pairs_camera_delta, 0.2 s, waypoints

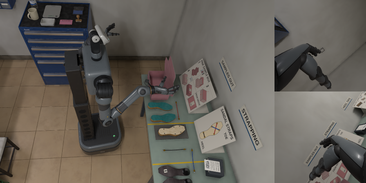R 246 -65 1457, 71 -60 37, 70 60 -38, 96, tips 17 -13 122, 29 106 123, 6 107 125, -18 107 121. L -202 -581 1896, 92 -36 19, 40 86 -33, 96, tips 17 13 122, 29 -106 123, 6 -107 125, -18 -107 121. Base. Camera 1543, 9 -57 -82

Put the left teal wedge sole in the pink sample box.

R: position x=+0 y=-1 z=+1 | L: position x=+0 y=+0 z=+0 | base forward=+0 left=+0 turn_left=-2.4
